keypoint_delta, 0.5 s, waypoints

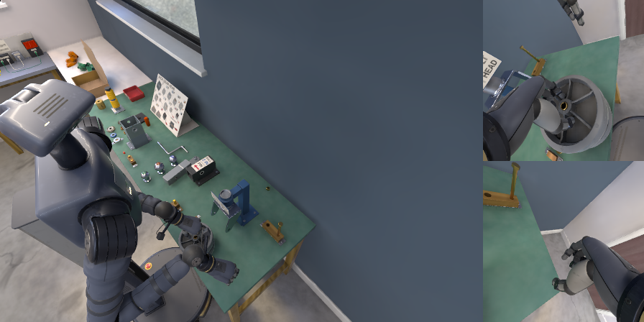R -75 1020 288, 0 100 1, 99 1 -17, 28, tips 15 17 124, 15 76 125, 6 44 75, -10 40 66, -22 40 60. L -234 1071 459, 2 100 -2, -99 2 17, 29, tips 15 -17 124, 15 -78 126, 6 -45 67, -10 -41 59, -22 -41 53. Base. Camera 1178, -1 76 65, 100 2 0

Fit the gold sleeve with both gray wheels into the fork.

R500500500496500501504500500t500500500i500500500m500501500r500500500l500500500 L500481500504499500495500501t500500500i500501499m500501507r500500506l501501504
